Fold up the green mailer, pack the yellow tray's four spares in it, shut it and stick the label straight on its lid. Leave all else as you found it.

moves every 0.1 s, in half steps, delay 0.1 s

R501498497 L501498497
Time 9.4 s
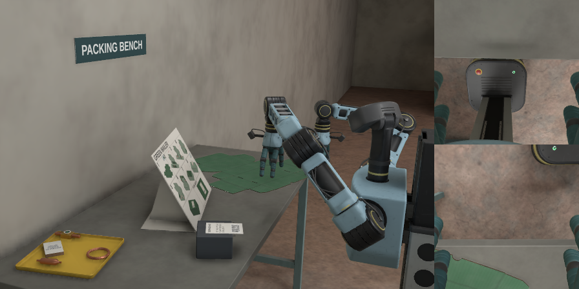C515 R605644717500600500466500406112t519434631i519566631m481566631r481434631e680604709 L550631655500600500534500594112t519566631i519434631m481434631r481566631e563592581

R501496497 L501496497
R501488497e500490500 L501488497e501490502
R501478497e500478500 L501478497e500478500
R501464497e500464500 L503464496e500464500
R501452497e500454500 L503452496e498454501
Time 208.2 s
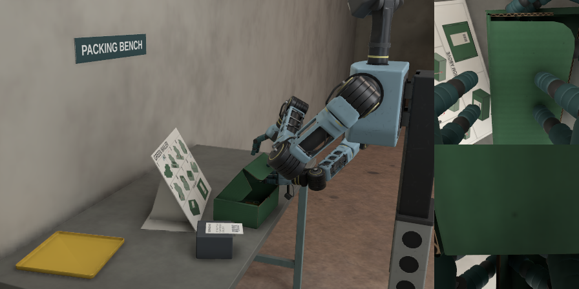C515 R544649695412507547453494412000t519490630i519503630m481507630r481494629e643615719 L544627676454586520579550465051t519533631i519466631m481466631r481535631e555605595

L511472492r500499500
L517458489
L513464491
Lt500498500i500504500m500505499r500496499
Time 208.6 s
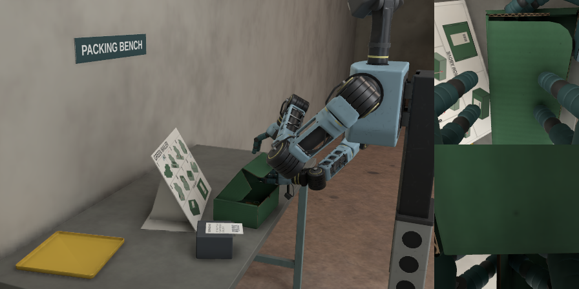C515 R544649696412508547453494412000t519490630i519503630m481507630r481494629e643615719 L545624675454587520579550465054t519536631i519466631m481466631r481535631e554605595

Lt500493499i500509498m500510498r500491498
Lt500498500i500499500m500499500r500500499
Lr500503500
hold
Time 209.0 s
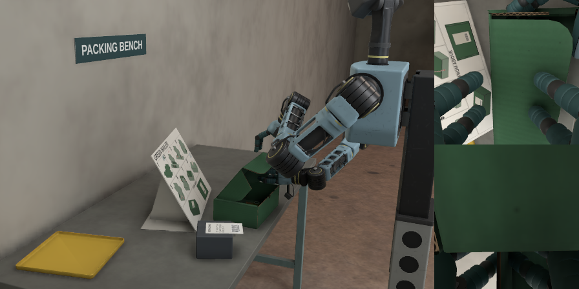C515 R544649696412508547453494412000t519490630i519503630m481507630r481494629e643615719 L545623675454587520579550465046t519532631i519470630m481470631r481531630e554604596

Rt500509496i500488493m500487493r500514492
Rt500500499i500499500m500501500r500500501 Lt500502501m500499500
Rt500498500i500502500m500502500r500498500
Rt500496500i500504500m500504500r500496500
Rt500489501i500516500m500512500r500488500 Lt500503500
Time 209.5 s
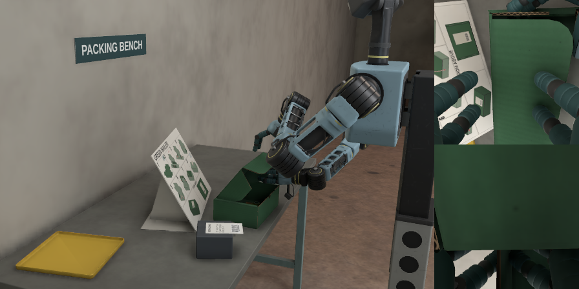C515 R544649696412508547453494412001t519488630i519505630m481509630r481491630e643615719 L545622675454587520579550465050t519533631i519466631m481466631r481534631e554604596

Rt500476501i500530500m500524501r500475500
Rt500482501i500525501r500478501
hold
Ri500506500
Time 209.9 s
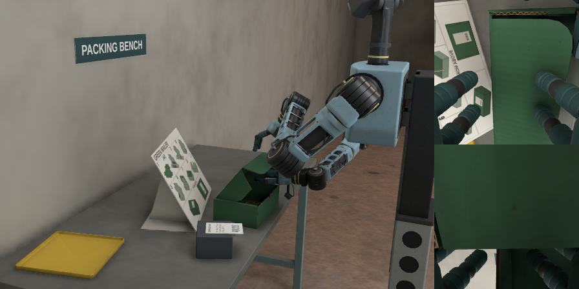C515 R544649696412508547453494412047t519467631i519530631m481530631r481470631e643615719 L545623675454587520579550465051t519534631i519466631m481466631r481534631e554604596

hold
R524498490502498499500
R565494473507492496500 Lt500502500
R599492473507486492500
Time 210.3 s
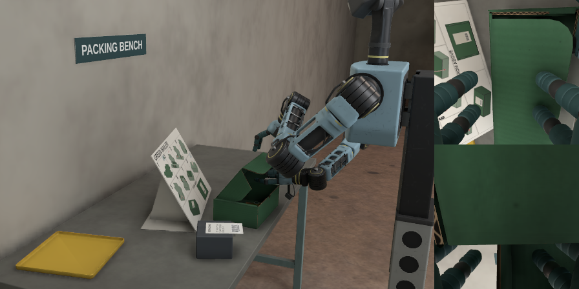C515 R546649695412508546453494412051t519466631i519534631m481533631r481467631e644615719 L545623675454587520579550465052t519534631i519466631m481466631r481534631e554604596

R612488493501482484500e571454562
R597488535490480473500e569422592
R569490583477480460500
R530492613469480451500
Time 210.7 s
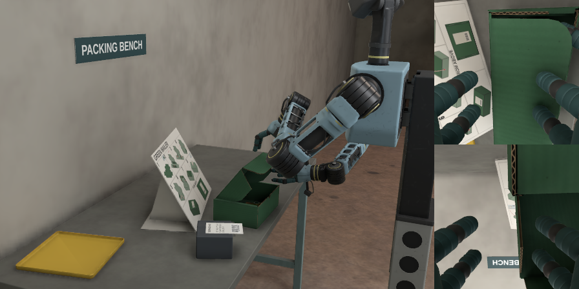C515 R562648695409517537462498408051t519466631i519534631m481533631r481467631e654609727 L546622675454587520579550465052t519534631i519466631m481466631r481534631e554604596

R489494621464482444500
R448494607461482444500
R411496588459482445500
R384496572459482445500 L501500497
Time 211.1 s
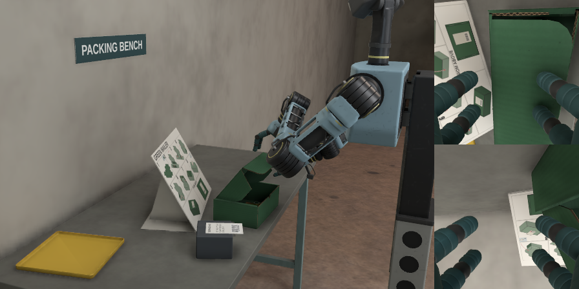C515 R559649714416550522470490405051t519466631i519534631m481533631r481467631e659589744 L545622675454587520579550465053t519535631i519466631m481466631r481534631e554604596

R369496565458482445500
R361494558458484445500
R359496550458484445500
R362498521463486447500 Lt499500500
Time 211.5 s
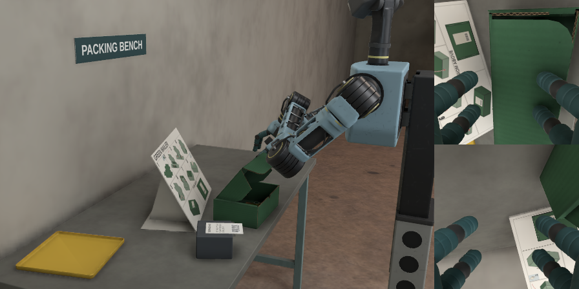C515 R540651725434576502473479406051t519466631i519534631m481533631r481467631e645583749 L546623675454587520579550465053t519535631i519466631m481466631r481534631e554604596

R372506480472490451500e325500455
R389514436484494457500
R408522406493500461500 Lt501500500
R421528393500502466500
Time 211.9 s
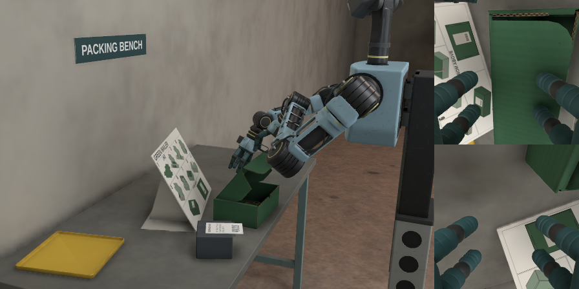C515 R520653722457589487472472408051t519466631i519534631m481533631r481467631e619583744 L546623675454587520579550465052t518535631i519466631m481466631r481534631e554604596

R428532389504504469500
R439532390505504470500 Lt500499500
R454530395505506470500
R479526409502504474500
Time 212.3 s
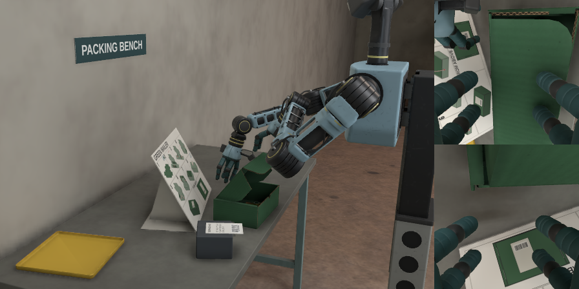C515 R508658705473596488466479409051t519466631i519534631m481533631r481467631e598585727 L545623675454587520579550465052t519534631i519466631m481466631r481534631e554604596

R507520428500502478500
R523514449
R522508473498500492500
R514502488
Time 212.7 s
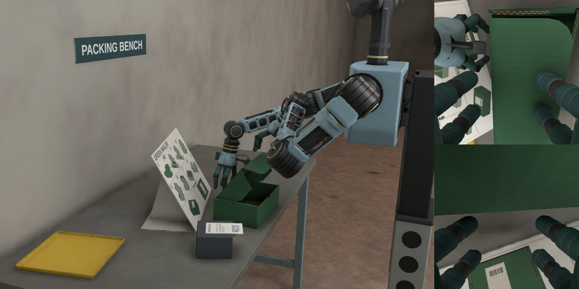C515 R509662694484598488462483409051t519466631i519534631m481533631r481467631e590585714 L545623675454587520579550465051t519534631i519466631m481466631r481534631e554604596

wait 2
Lt500501500
hold
L501508497
L503524496t500501501
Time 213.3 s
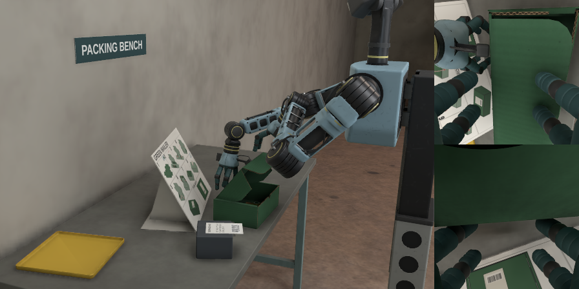C515 R510662693485598488462483409051t519466631i519534631m481533631r481467631e590586714 L545623675454587520579550465051t519533631i519466631m481466631r481534631e554604596

L503540496
L503550496t500502501
L503556496
L501560497t500502500
